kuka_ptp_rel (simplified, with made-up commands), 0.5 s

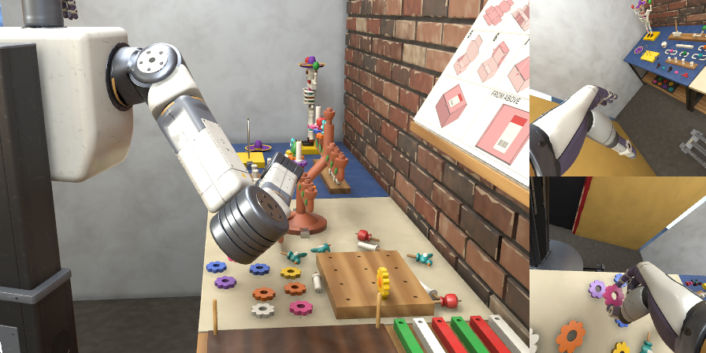R joints -43 38 25 129 78 -78 -70, 235 -309 74, -1 0 -100, 27 96 0, 22, tips 15 21 124, 15 73 125, 6 44 65, -10 40 58, -21 40 53. L joints 120 54 -78 92 86 -97 37, 549 299 587, 0 0 -100, -100 0 0, 96, tips 15 12 123, 21 -106 124, 4 -106 125, -13 -107 122, -28 -104 102. Torso joints 760. Base. Camera -920 -696 601, 93 26 -28, 27 -96 -1

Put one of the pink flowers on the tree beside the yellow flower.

R: PTP_REL {A1 22.54, A2 1.27, A3 -8.26, A4 -4.43, A5 -12.60, A6 0.20, A7 31.88}
R: GRIP(7.7)
R: SET_middle({middle_x 0.0, middle_y 1.0, middle_z -2.1})
R: SET_ring({ring_x -0.9, ring_y 0.8, ring_z -0.7})
R: SET_little({little_x -0.2, little_y 0.3, little_z -1.2})
L: PTP_REL {A1 -0.07, A2 0.00, A3 -0.03, A4 0.03, A5 -0.03, A6 0.06, A7 0.03}
